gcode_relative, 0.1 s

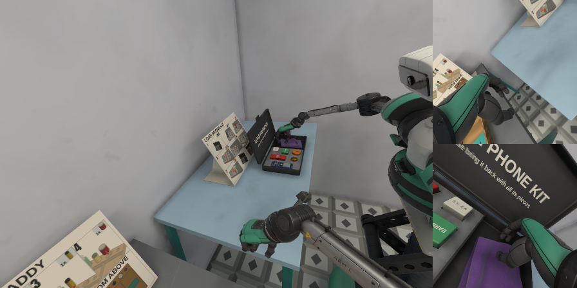R 560 -588 30, 13 0 -99, 99 0 13, 30, tips 15 24 124, 24 68 126, 6 70 125, -10 41 62, -22 39 58. L 469 301 133, -1 1 -100, -97 26 1, 34, tips 15 -22 124, 24 -72 126, 6 -71 125, -10 -40 66, -21 -39 59. Base. Camera 346 658 669, 45 -77 -44, -89 -44 -15

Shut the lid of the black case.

T1 G91 G1 X0.0 Y0.0 Z0.0 A0.0 B0.0 C0.0 S34.4
T2 G91 G1 X0.0 Y0.0 Z0.0 A0.0 B0.0 C0.0 S35.0
